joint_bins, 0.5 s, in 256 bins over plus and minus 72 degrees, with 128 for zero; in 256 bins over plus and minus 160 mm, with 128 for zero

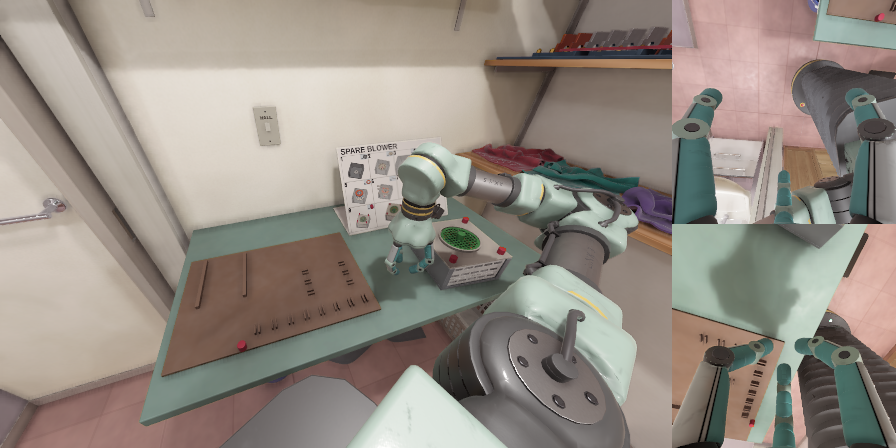R joints 98 95 -80 136 -124 129 31, 260 -427 134, 0 -1 -100, -82 58 -1, 29, tips 0 -23 146, 20 11 146, -19 11 146. L joints 131 54 -83 116 -109 148 -66, 319 265 347, 0 0 -100, 22 -98 0, 142, tips 0 82 147, 71 -41 147, -71 -41 147. Torso joints 326. Base. Head -42 36. Camera 88 -60 527, 60 -54 -59, -67 -74 0

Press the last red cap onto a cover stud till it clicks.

127 90 121 135 134 112 158 53 128 128 128 128 128 128 128 128 128 128 128 128 128 128 128 128 255 128 128 128 128 128 128 128 128 128 128 128 128 128 128 128
